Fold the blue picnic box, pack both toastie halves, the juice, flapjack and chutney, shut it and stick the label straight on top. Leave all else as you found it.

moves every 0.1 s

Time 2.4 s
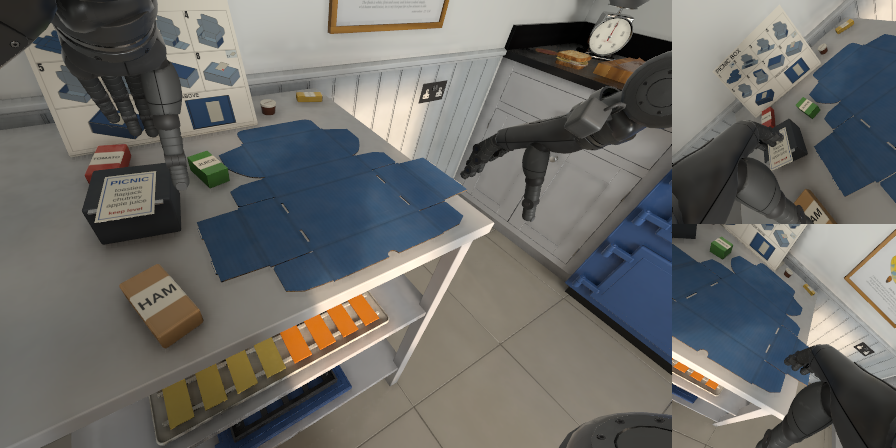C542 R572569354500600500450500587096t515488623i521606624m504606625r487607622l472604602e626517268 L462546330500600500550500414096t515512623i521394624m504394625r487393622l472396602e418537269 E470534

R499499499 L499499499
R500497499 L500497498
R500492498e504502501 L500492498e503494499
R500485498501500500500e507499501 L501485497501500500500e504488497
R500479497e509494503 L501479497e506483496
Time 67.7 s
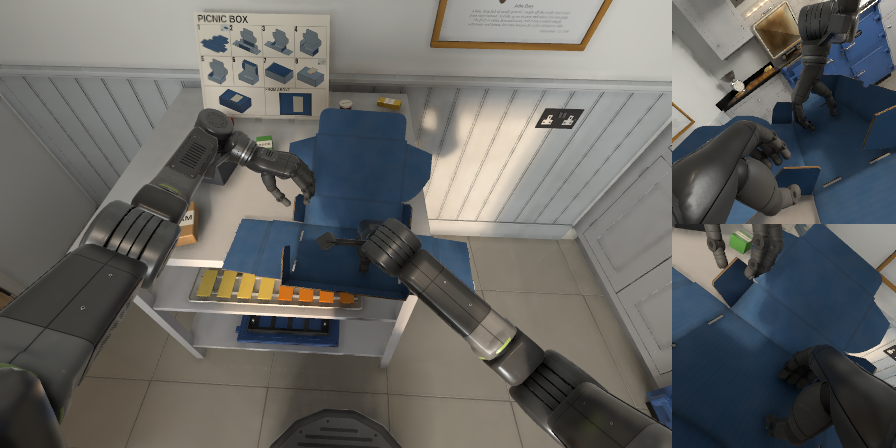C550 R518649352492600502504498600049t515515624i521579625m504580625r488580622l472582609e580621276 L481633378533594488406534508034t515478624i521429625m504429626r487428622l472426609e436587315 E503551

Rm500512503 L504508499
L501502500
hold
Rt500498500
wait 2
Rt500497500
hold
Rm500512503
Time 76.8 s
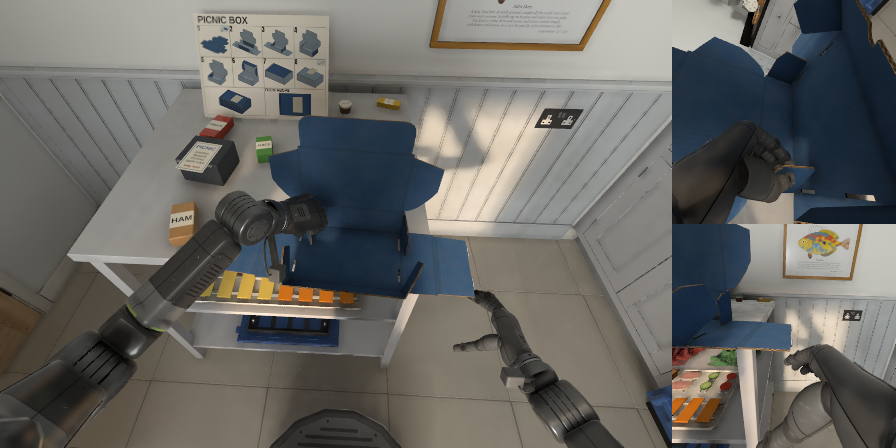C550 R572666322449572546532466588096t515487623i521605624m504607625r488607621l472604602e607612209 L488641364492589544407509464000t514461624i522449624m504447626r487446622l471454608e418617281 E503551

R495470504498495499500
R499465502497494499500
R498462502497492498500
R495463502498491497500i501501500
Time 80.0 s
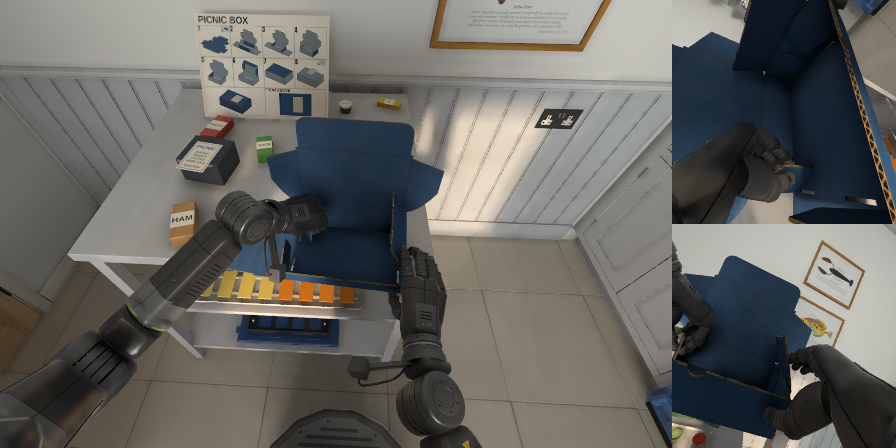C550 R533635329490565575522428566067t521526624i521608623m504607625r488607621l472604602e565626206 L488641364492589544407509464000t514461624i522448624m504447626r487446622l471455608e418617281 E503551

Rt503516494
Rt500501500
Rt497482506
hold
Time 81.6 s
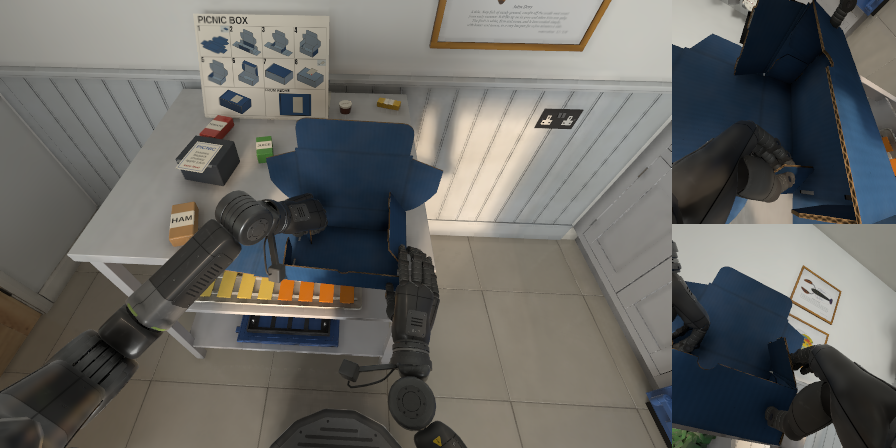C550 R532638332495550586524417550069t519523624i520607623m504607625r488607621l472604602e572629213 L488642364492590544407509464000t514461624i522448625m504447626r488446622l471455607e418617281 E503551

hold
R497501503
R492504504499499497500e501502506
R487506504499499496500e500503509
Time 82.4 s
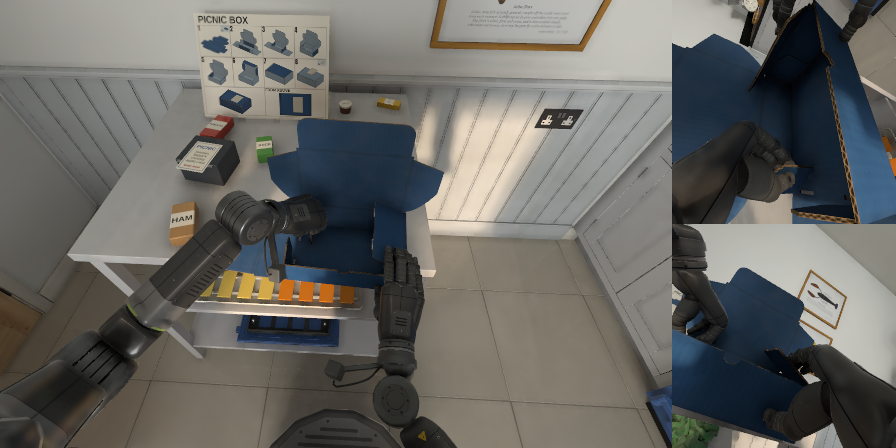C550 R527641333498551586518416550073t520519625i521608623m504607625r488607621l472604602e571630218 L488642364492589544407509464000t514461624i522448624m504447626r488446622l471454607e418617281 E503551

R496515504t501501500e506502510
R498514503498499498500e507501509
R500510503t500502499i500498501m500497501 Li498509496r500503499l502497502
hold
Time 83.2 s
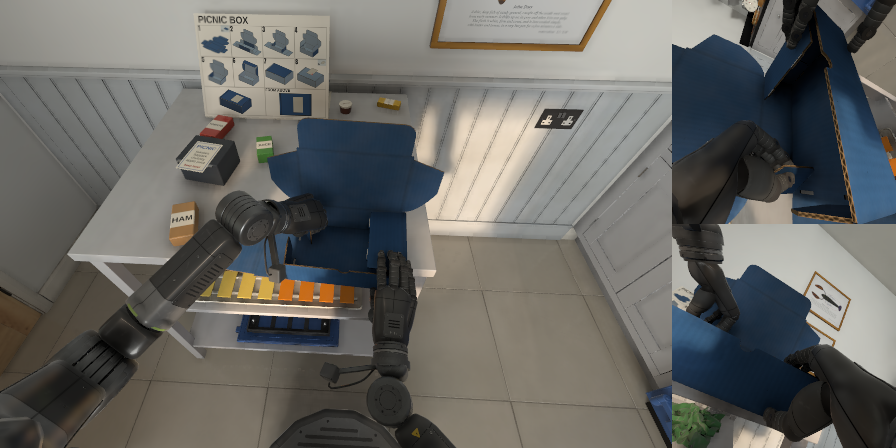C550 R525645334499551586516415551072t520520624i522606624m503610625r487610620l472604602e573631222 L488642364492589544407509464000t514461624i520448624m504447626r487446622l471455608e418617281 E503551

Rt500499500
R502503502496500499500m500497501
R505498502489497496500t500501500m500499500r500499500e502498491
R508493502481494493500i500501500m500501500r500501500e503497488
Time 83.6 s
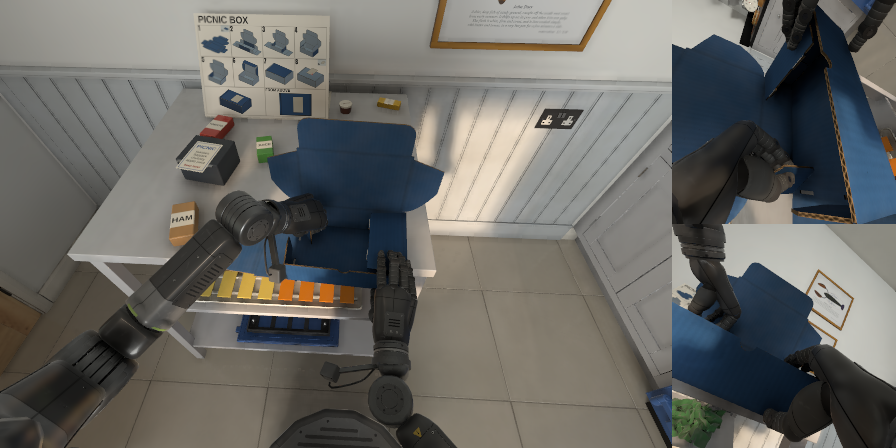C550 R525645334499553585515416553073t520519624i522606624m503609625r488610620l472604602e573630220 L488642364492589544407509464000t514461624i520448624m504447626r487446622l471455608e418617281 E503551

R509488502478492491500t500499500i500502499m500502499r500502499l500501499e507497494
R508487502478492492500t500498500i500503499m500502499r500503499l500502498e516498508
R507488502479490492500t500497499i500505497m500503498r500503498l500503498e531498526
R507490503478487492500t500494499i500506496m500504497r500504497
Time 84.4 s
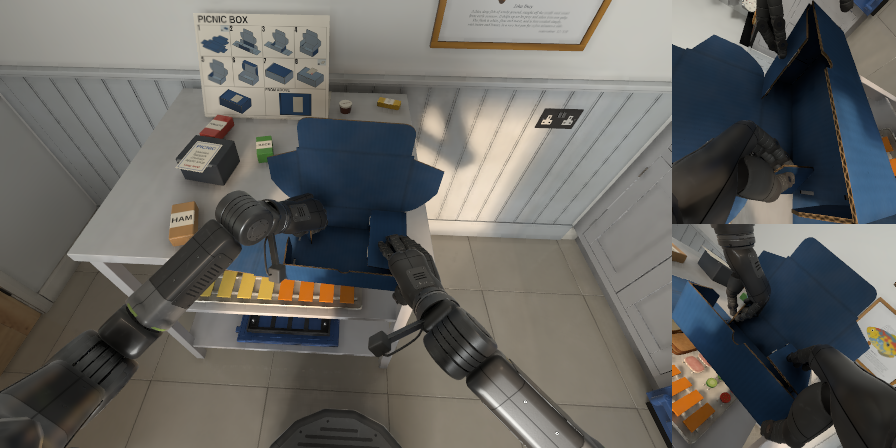C550 R532639334493590543472457586093t517505624i521613621m503612623r488612619l472607600e600623241 L488641364492589544407509464000t514461624i520448624m504447626r487446622l471455608e418617281 E503551

R511496507483479497500i501503496m501495502r500495502l500497502
R511497508484478497500i500498501m501495502r500495502l500497502
R511499511487476497500i500494505m501495502r500495501l500497502
R511500514492475497500i500491506m501495502r500496501l500496502
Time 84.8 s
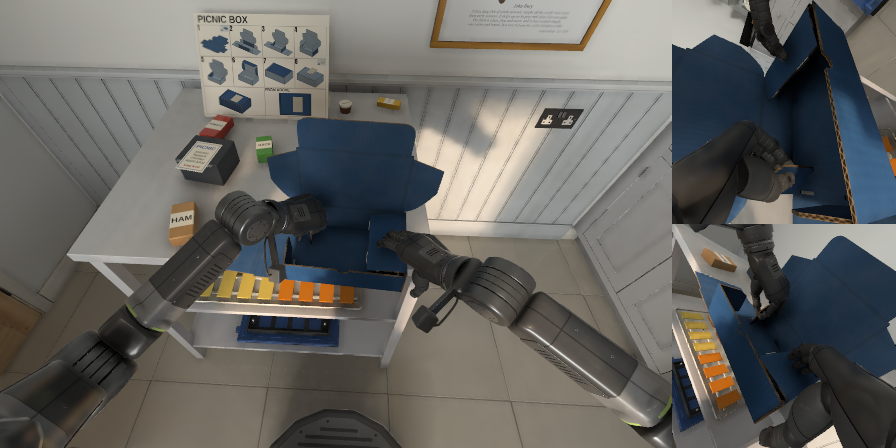C550 R536637335488597522445475580096t515499624i521613620m504608624r488606621l472603603e616608257 L488641364492589544407509464000t514461624i520448624m504447626r487446622l471455608e418617281 E503551

R511501516495475497500i500492505r500497500l500497502
R511501517495475497500r500498500l500497502
R512501517495475497500i500496502r500498500l500497502
R512501518496475497500i500496501m499498501l500496502
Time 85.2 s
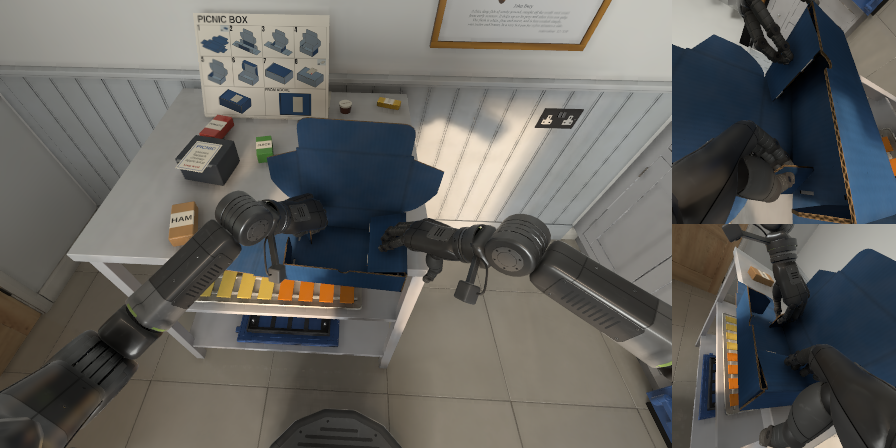C550 R540637340486598512420482557091t515499624i521605624m505607625r488603621l472599605e622595268 L488641364492589544407509464000t514461624i520448624m504447626r487446622l471455608e418617281 E503551

R509501519497477498500i500496501
R507501521498480498500i500497501m498498501
R505502521498482498500i500497500
R505503521499483497500m498498500r500501500
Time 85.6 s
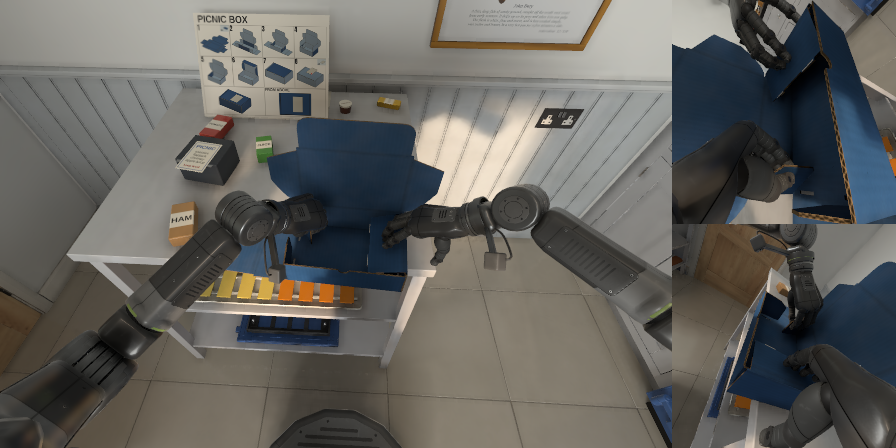C550 R543636347486599505406485531090t515499624i522602625m504606626r488602622l472596607e618593278 L488641364492589544407509464000t514461624i520448624m504447626r487446622l471455608e418617281 E503551

R503505519500485495500i499497500r499500500
R500507517501489493500i499497500r500499500
R496512513503494490500i499496501m500499500r500497500
R494516510505498488500m500500499r500496500
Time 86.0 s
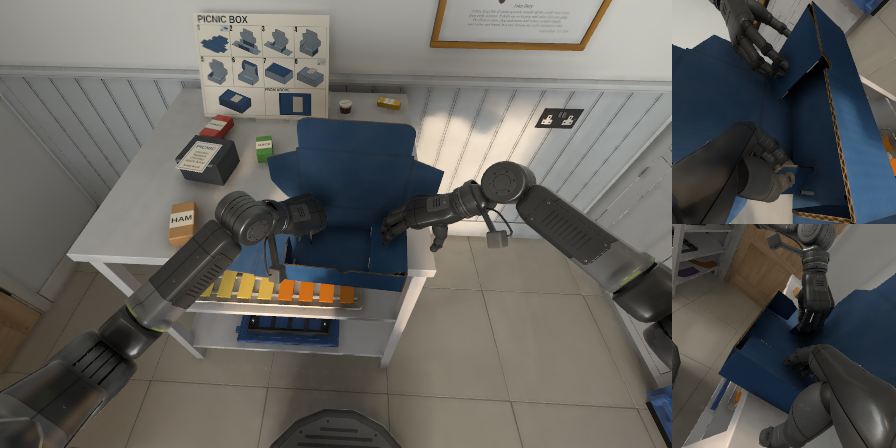C550 R543638353492600505401491515089t515499624i522602624m503605625r487601622l472596607e612593285 L488641364492589544407509464000t514461624i520448624m504447626r487446622l471455608e418617281 E503551

R494514506504500490500m500501499r500496500
R497508503502501494500i499496501m501501500r500496500
Rm501500500r500497500
Ri499496501m501498500
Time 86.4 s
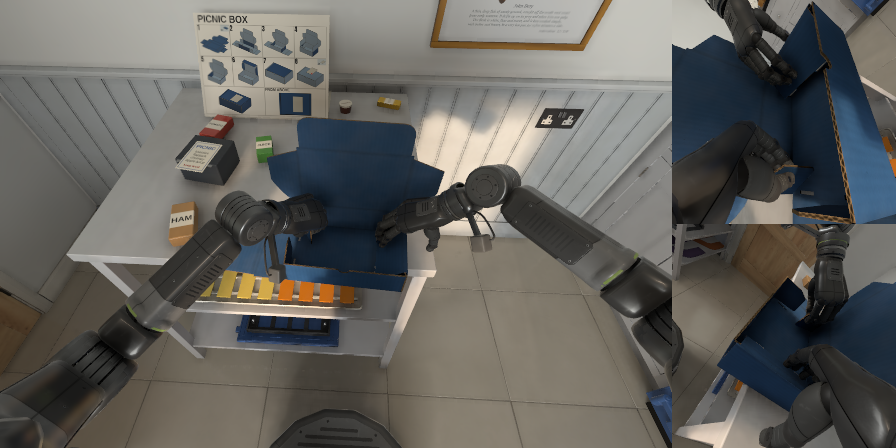C550 R542641354501600509401499514089t515499624i521601625m504606625r487597621l472596607e611593287 L488641364492589544407509464000t514461624i520448624m504447626r487446622l471455608e418617281 E503551

Rm500496500r500498500
Rm500496500
Ri500497501m500496500
Rm500496500r500498500
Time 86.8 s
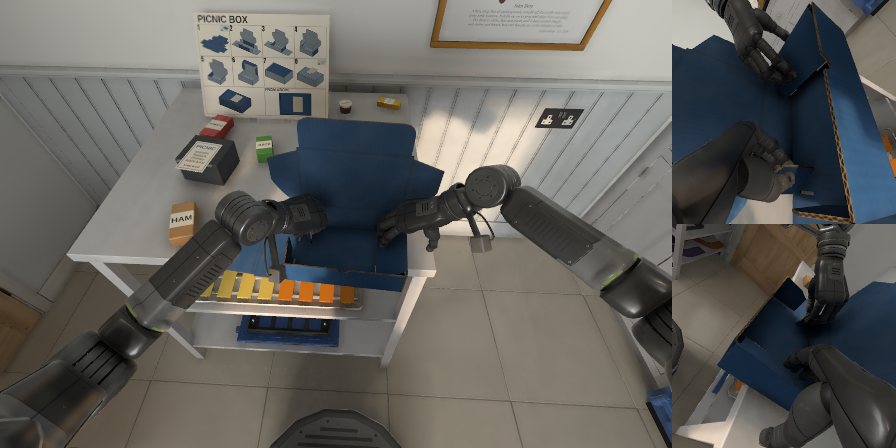C550 R542641354501600509401499514086t515499624i521600625m504601625r487596621l472596607e611593287 L488641364492589544407509464000t514461624i520448624m504447626r487446622l471455608e418617281 E503551

Ri500497501m500495500
hold
R499502501m500497501r500499501
R497505503501500499500i500498501m500497501
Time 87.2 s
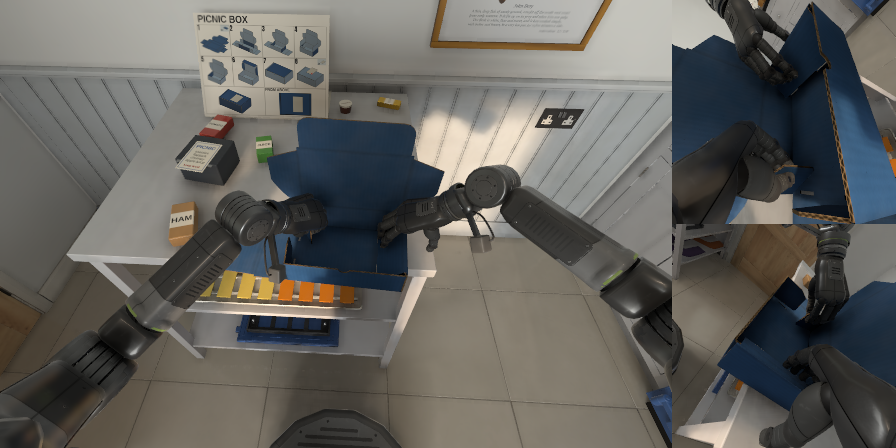C550 R542641354501600509401499515084t515499624i521599626m504598625r487594621l472596607e610593287 L488641364492589544407509464000t514461624i520448624m504447626r487446622l471455608e418617281 E503551

R495508504503500499500
R494509504504500499500i500499500m500497500 Lt503480492i500509496l503496502
R494508504503500499500r500501500
R496505503502500499500i501500500
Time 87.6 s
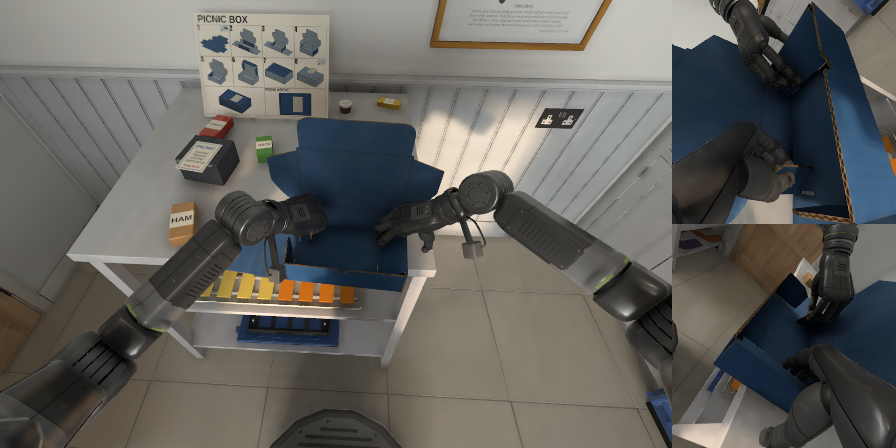C550 R540644355502599513401500514083t515499624i521598626m504596625r487594622l472596607e609594287 L488641364492589544407509464000t514461624i520448624m504447626r487446622l471455608e418617281 E503551

Ri501501500
hold
Ri500501499
Rt501504500i500500499m500501500r500498499l500498501
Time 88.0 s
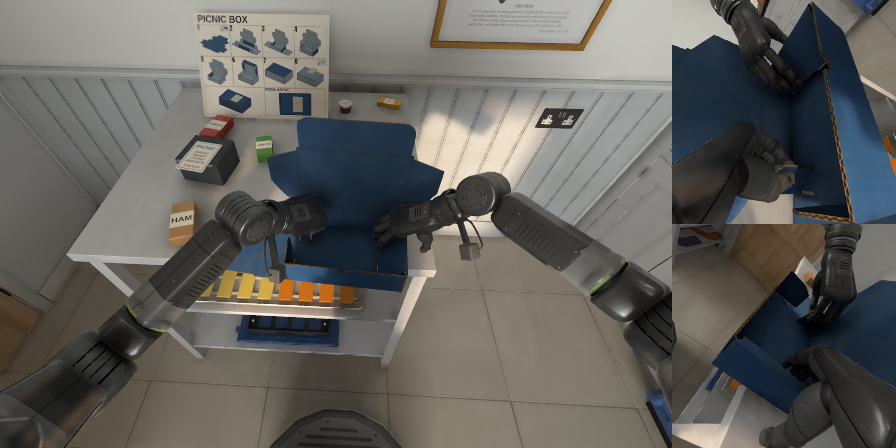C550 R540645356502599514401500514083t515499624i522599626m504596625r487595622l472596607e609595287 L488641364492589544407509464000t514461624i521448624m504447626r487446622l471455608e418617281 E503551

Rt503519500i500492501r500483500l497496502
Rt504533500i500482502r498484501l497484505
Rt502526501i503486502m500489500r495489502l497483505
Rt502522500i503487502m499485501r494491503l498483503
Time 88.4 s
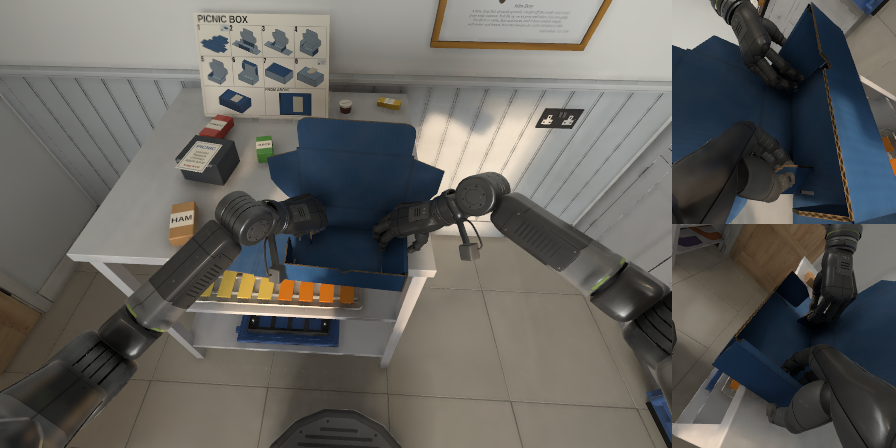C550 R540645356502599514401500514044t518529625i523586627m504590625r484582624l469580612e609595287 L488641364492589544407509464000t514461624i521448624m504447626r487446622l471455608e418617281 E503551

Ri504489502m498492504r495491502l499486501
Ri502489501m499492503r498490502l499490500
Rt500505499i499485500m500490502r501490500l502490499
Rt500509496m500487500r502492500l504488499
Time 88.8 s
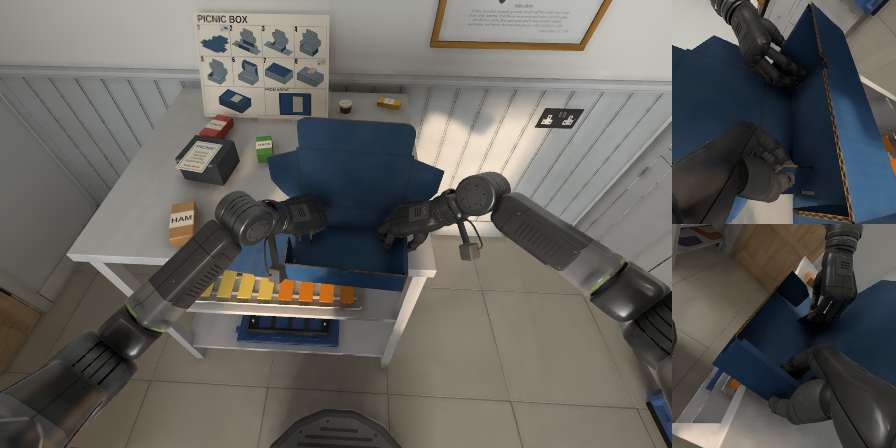C550 R540645356502599514401500514026t519536626i526575629m503580629r480574626l468568612e609595287 L488641364492589544407509464000t514461624i521448624m504447626r487446622l471455608e418617281 E503551

Rt499509496i499492499m500487499l505486498
Rt498510496m501487499l506486497
Rt498516494m501487498l506487497
Rt497521492m501487498r500496499
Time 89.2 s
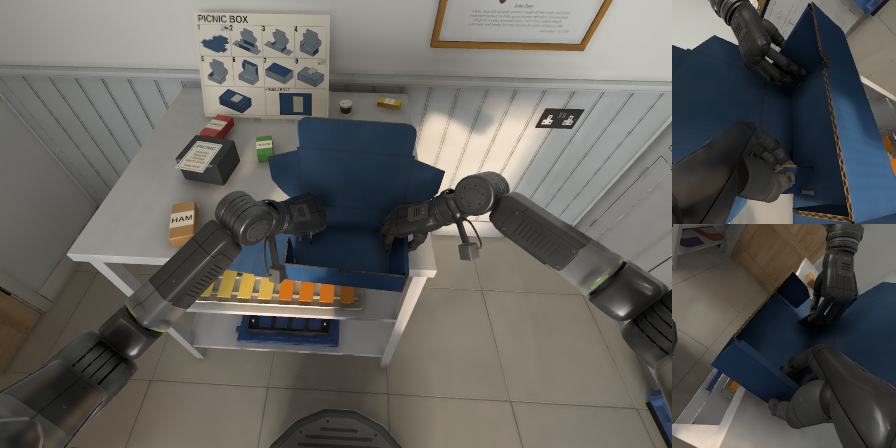C550 R539645356502599514401500513021t519534625i525571628m503569629r482569626l469562612e609595287 L488641364492589544407509464000t514461624i521448624m504447626r487446622l471455608e418617280 E503551

Rt497527490m501486497r500495500
Rt493508499i496498499m501493497r506496497l503498499
Rt492512497i496488497m501486495r507488496
Rt492517495l502498499
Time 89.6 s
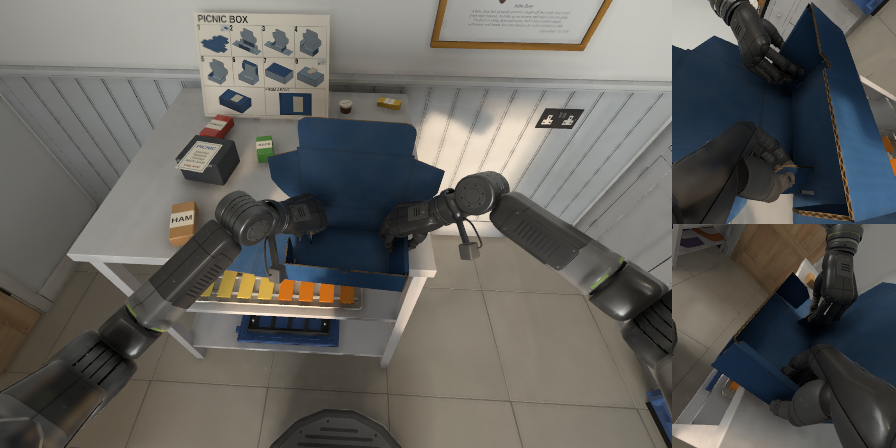C550 R539645356502599514401500513020t515533626i522569628m503568629r486566624l470562611e609595287 L488641364492589544407509464000t514461624i521448624m504447626r487446622l471455608e418617281 E503551

Rt495523492i499490498m501487496r501490498
Rt496527490i499492499
Rt495528489r501492498l502497499
Rt495529488r501492498
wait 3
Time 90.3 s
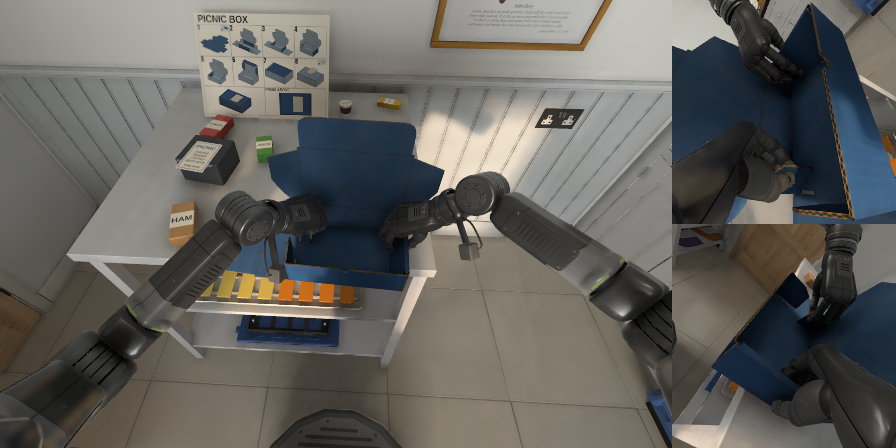C550 R539645356502599514401500514019t513534626i521569628m504568629r485567625l470562611e609595287 L488641364492589544407509464000t514461624i521448624m504447626r487446622l471455608e418617281 E503551

R502501501501501499500t503514496i499484496m501488495r502490497l503494498
R502500501503501499500t505530488i499476492m501484493r503488496l503493498
R502500501505501499500t507544477i498469488m501480491r503486495
R502500501505501499500t506549472i498470487l501496499
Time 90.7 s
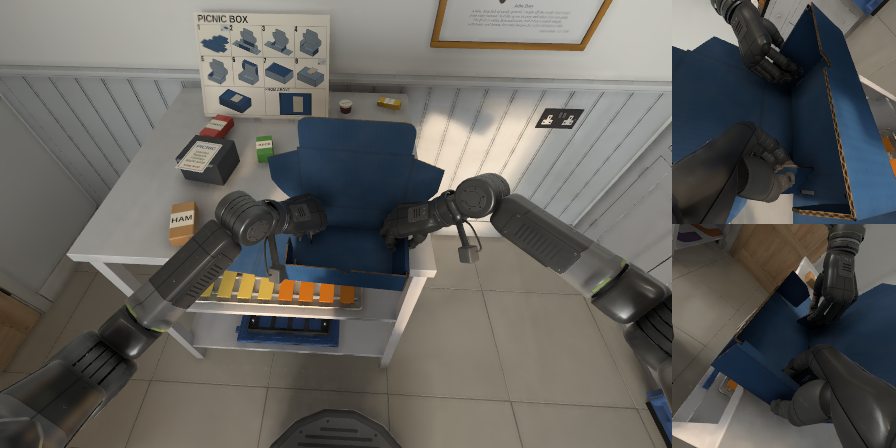C550 R540645356503598518401500514009t516536625i524560626m504561626r487561623l471559610e610595286 L488641364492589544407509464000t514461624i521448624m504447626r487446622l471455608e418617280 E503551

R500499501505501499500i496477490m500488495r501492497l501496499 Lt502481492r500502499l504496501
R499499501505501499500t504542475i495481492m500490495r501493497l501495499 Lt504480491r500503499l502495501
Rm501489495
Rl502494498
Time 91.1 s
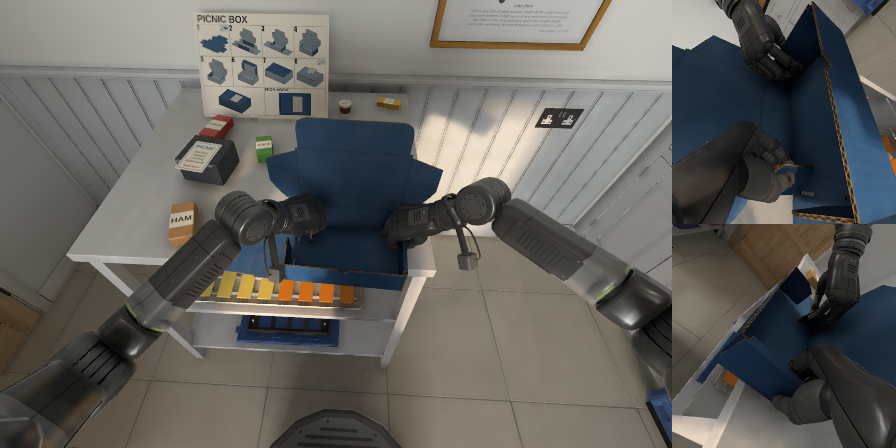C550 R540645356504597523401501514003t516540625i524557626m504558625r488559622l471559610e610595285 L488641364492590544407509464000t514460624i521448624m504448626r487447622l470455607e418617280 E503551

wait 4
R499498500
Lr501504498
hold
Rt502542475
hold
hold
Rt500523490i496490496m500494497r500497499l501497499
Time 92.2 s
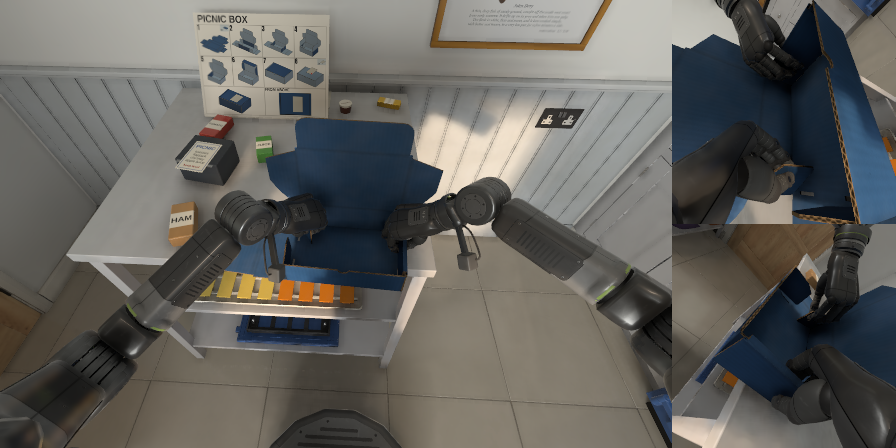C550 R540645356504597523401501514003t516539625i526556626m505558625r488559622l472558610e610595285 L488641364492590544407509464000t514460624i521448624m504448626r487447622l471455607e418617280 E503551

Rt501500500i500499500m500499500r500499500l501500500
Rt500499500i501501500m500501500r500501500l500501500
Rt500499500i501502500m500502500r500502500l500502500
Rt499500500i501502500m500503500r500503500
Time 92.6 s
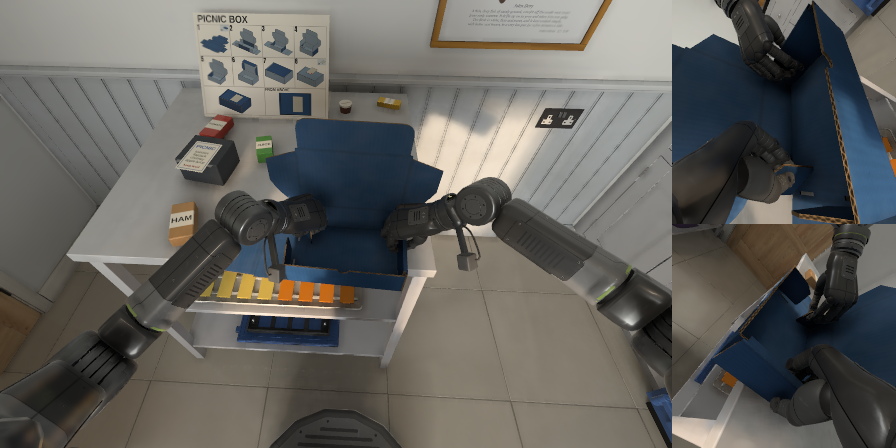C550 R540645356504597524401500515008t517536625i526559626m505560625r488560622l472560610e611595285 L488642364492590544407509464000t514460624i521448624m504448626r487447622l471455607e418617281 E503551

Rt500499500i500502500m500503500r500503500l499503500
Rt499495499i498504500m500504500r500503500l500506500
Ri497503500m499502500r500501499l500504500
Rt499497499i497501499m499500500
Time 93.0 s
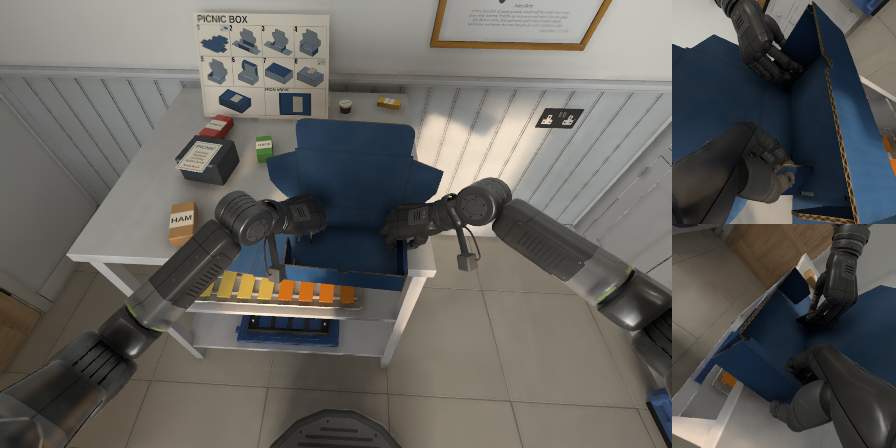C550 R540645356504597524401500515016t516532625i524563626m505564625r488563622l472565610e611595285 L488642364492590544407509464000t514460624i521448624m504448626r487447622l471455607e418617281 E503551

Ri497500500m499498500
R500500500501500500500
R500500500504500500500l500499499 Lt503480492i500510496m501508496r501503499l502495503
R499500500509500499500
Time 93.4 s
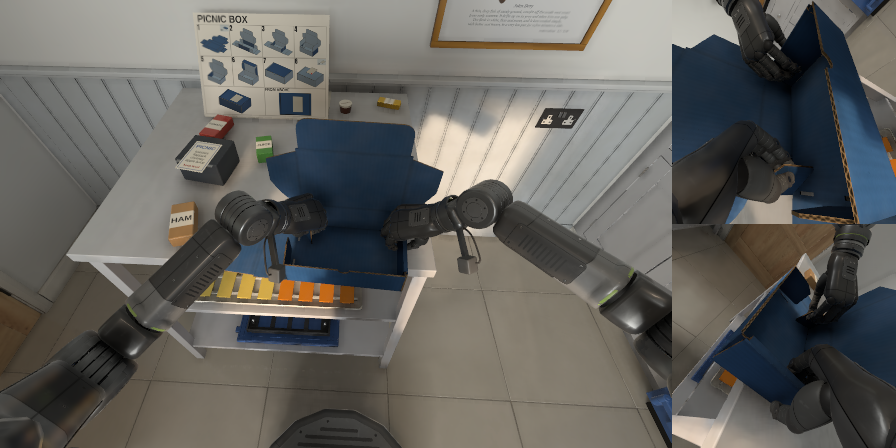C550 R540645356504596527401500515015t515532624i521562626m504562625r488563621l472564609e611595284 L488641364492590544407509464000t514461624i521448625m505448626r488447622l471455607e418617280 E503551

R499501500514500498500
R499502500517500497500
R500501500519500497500
R499501500519500497500
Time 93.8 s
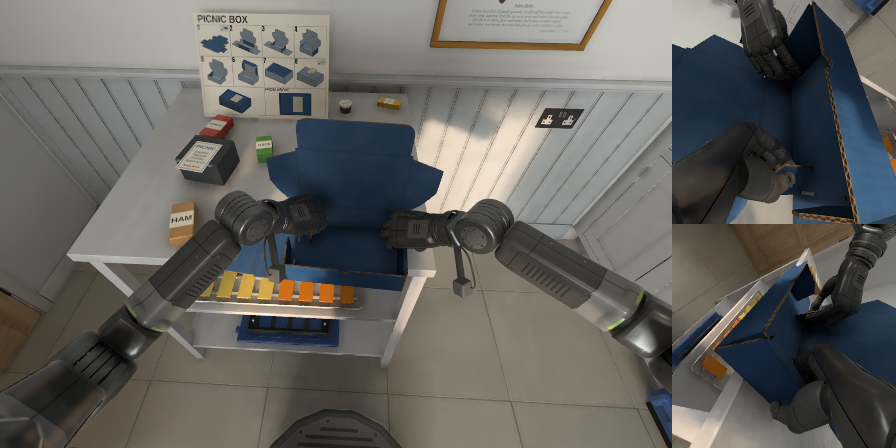C550 R540645357507587549401500515015t515532624i521562626m504562625r488563621l472564609e614597279 L488641364492589544407509464000t514461624i522448625m505448626r488447622l471455607e418617281 E503551

R500501500519500497500
R499501501518500497500
R499501501517500497500
R499501500516500497500
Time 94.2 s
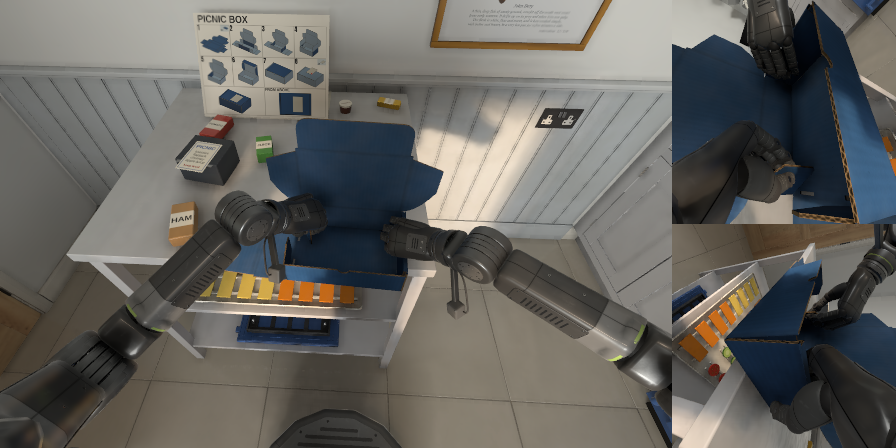C550 R540645358510574566401500515015t515532624i521562626m504562625r488563621l472564609e615602271 L488641364492589544407509464000t514461624i522448625m505448626r488447622l471455607e418617281 E503551

R499501501516500497500
R499501501513500498500
R500501501507500499500
hold
